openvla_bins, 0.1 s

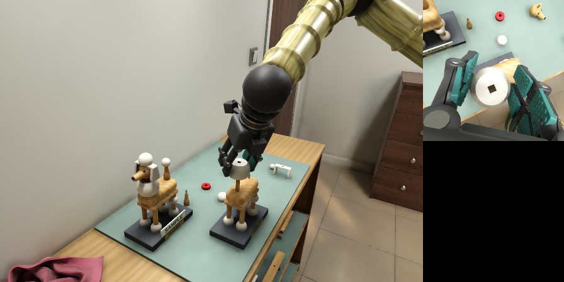R 62 51 683, -16 63 76, 94 -14 32, 53. Camera 549, 2 -91 -42

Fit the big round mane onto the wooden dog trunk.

128 132 130 128 128 128 99
